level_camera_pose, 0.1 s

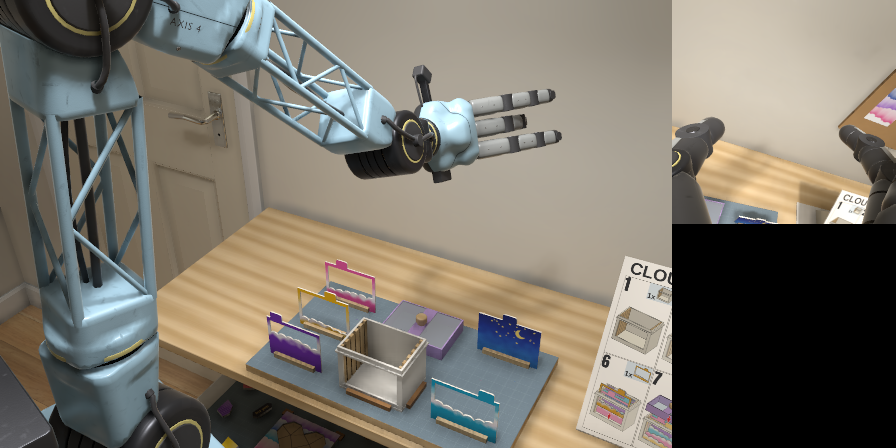R 197 500 1076, 55 30 78, 82 -35 -45, 123, tips 0 -76 176, 30 125 157, 0 70 178, -30 125 157. Base. Camera 1767, -2 53 85, 100 4 0
R549625519555530578582465455123t500500500i500500500m500500500r500500500 B500500500

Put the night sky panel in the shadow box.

R551632518550541576585457468108t500506500i500501500m500489500r500501500
